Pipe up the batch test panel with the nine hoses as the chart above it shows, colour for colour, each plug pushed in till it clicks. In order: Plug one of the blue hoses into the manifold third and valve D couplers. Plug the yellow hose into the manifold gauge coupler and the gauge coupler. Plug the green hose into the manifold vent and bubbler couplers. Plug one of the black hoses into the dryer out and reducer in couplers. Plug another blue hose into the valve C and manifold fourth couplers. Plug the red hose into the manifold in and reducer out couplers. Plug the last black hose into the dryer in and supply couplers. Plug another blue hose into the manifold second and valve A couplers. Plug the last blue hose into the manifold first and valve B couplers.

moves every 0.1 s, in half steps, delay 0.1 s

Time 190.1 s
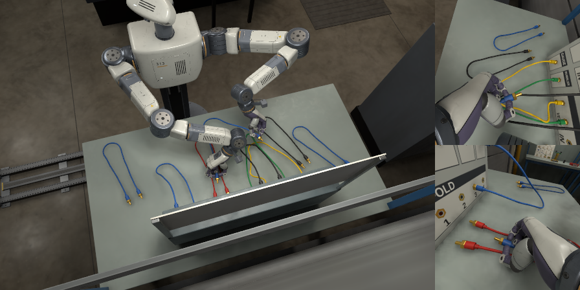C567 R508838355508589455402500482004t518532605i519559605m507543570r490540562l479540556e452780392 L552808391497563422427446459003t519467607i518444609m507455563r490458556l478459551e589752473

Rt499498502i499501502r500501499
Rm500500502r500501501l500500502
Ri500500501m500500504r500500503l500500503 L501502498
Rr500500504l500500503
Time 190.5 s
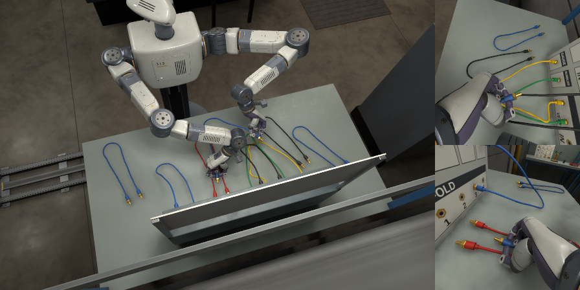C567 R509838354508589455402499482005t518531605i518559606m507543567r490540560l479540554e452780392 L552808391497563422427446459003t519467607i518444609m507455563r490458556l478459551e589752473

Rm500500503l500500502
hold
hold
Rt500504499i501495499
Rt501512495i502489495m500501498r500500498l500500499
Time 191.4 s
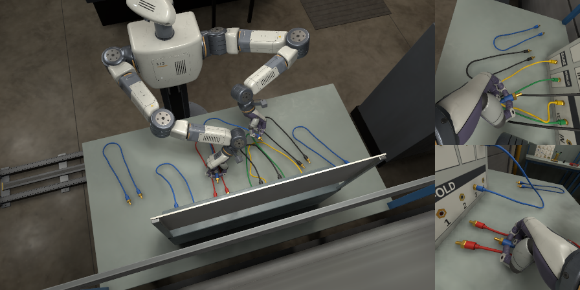C567 R509838354508589455402499482003t518533605i518559607m507543570r490541562l478540556e452780392 L552809391497563422427446459003t519467607i518444609m507455563r490458556l478459551e589752473

Rt502521487i505479486m500500497l501501498
Rm500500497r500501497l500500498
hold
R495486497501500498500t502522487i505478485m500500497r500501498l500500498
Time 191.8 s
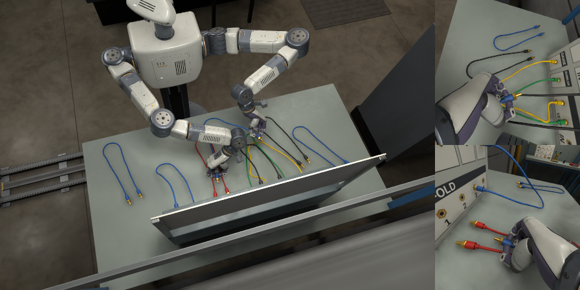C567 R509838355508589455402499482002t518534606i518559608m507544566r490541559l479541554e452780392 L552809391497563422427446459003t519467607i518444609m507455563r490458556l478459551e589752473

R488446493503500495500
R468418482504500486500m500501498r499501499l500501498
R442420471505498476500 L498498501
R422432462508496469500 L479494483504504501500
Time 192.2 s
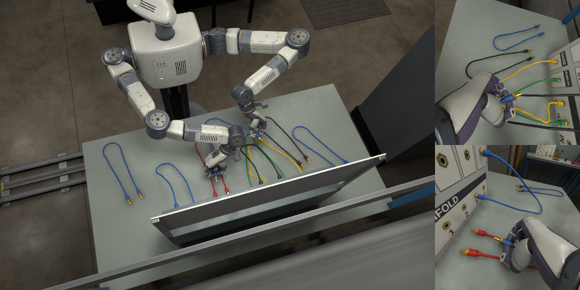C567 R507830353510589456402502482002t518534606i518558608m507544564r490542557l479541552e446774387 L552809391497563422427446459003t519467607i518444609m507455563r490458556l478459551e589752473

R417436457508496464500e364440446 L447490453510508499500
R414438456510498464500e360432461 L426486430515512500500
R414440456510498464500e360454476 L418486424515514500500e444456391
R415440458510496464500 L418484426515514500500
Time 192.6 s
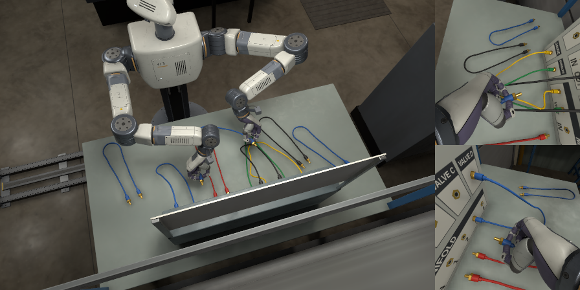C567 R490814345535585461406529480002t518534606i518558608m507545563r490542556l478542551e417762375 L543807383493568427425448459003t519467607i518444609m507455563r490458556l478459551e584746460

R417440459509496466500 L419482428515514500500
R417440459509496466500 L418484426515514500500
R419442457509498466500 L420484425515514500500
R416442455508498464500 L420484425515514500500
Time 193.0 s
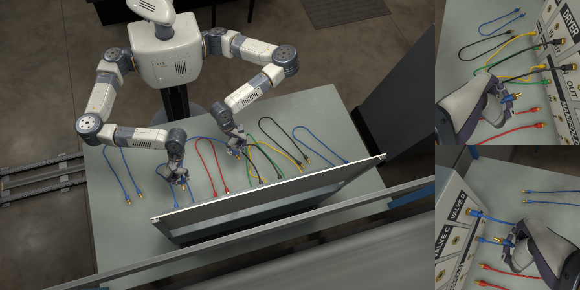C567 R473801336557576468418554481002t518534606i518558608m507545563r490542556l478542551e388760374 L525804367486575436421453462003t519467607i518444609m507455563r490458556l478459551e570740439

R417442459508496464500 L418484426515514500500e417490430
R416442460508496464500e411522530 L419484428515514500500
R417442459508496464500 L421484427515514500500
R422456460509496466500 L420486425515514500500
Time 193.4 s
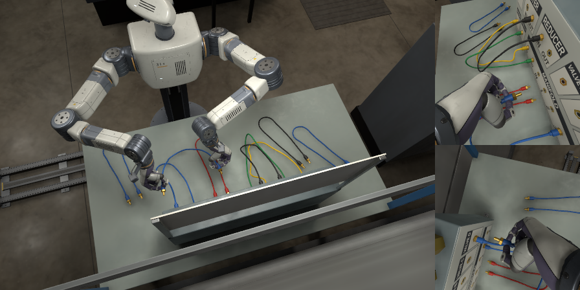C567 R458789329574562473433572483002t518534606i518558608m507545563r490542556l478542551e367763380 L509801353481582445417457464003t519467607i518444609m507455563r490458556l478459551e552739424

R431478462510498468500 L420486423515514500500
R449516473507498475500 L422486425513514501500
R473560487 L428486425511512501500
R491578496 L449492431508508500500e392546466
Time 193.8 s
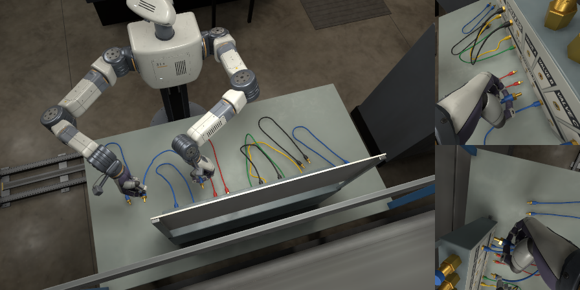C567 R442782320588543479454588487002t518534606i518558608m507545563r490542556l478542551e354768386 L489798336475588459413461469003t519467607i518444609m507455563r490458556l478459551e529742412

R500568500 L483504440504504499500e421552477
R502546499 L504512457e451538487
R502522501 L509506481e482516495
L507500496
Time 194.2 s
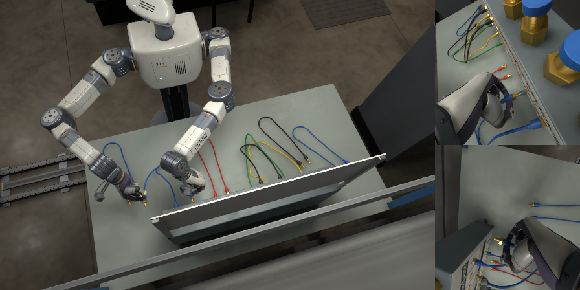C567 R441796319589542479455589487002t518534606i518558608m507545563r490542556l478542551e352774388 L482798324473590465412463471003t519467607i518444609m507455563r490458556l478459551e510751406

hold
hold
hold
hold
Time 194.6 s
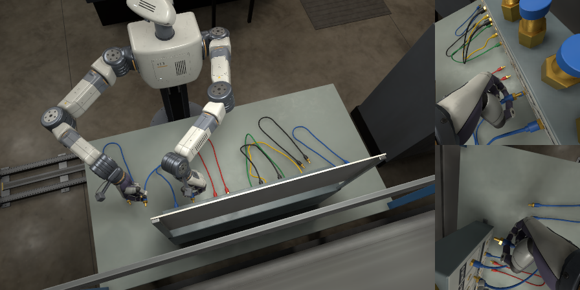C567 R441797320588542479455589487002t518534606i518558608m507545563r490542556l478542551e351774388 L483798323474590464412463471003t519467607i518444609m507455563r490458556l478459551e510752406

L500500500
hold
hold
hold
